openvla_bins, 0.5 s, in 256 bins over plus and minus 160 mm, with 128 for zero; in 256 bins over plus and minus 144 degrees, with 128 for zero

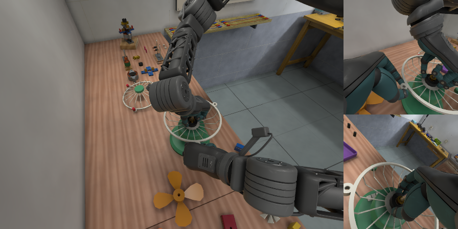R 70 20 547, 2 64 77, 76 -50 41, 31, tips 16 23 124, 25 69 125, 7 70 125, -10 43 56. L 74 91 464, 9 1 100, 99 8 -9, 5, tips 16 -32 125, 16 -59 126, 7 -45 63, -10 -43 56. Base. Camera 560, -1 -64 -76

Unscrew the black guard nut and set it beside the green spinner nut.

127 127 128 128 130 131 85 126 102 137 130 142 132 128 141 132 128 128 128 128 128 128 128 128 128 0 128 128 127 128 128 128 128 128 128 128 128 128 128 128 128
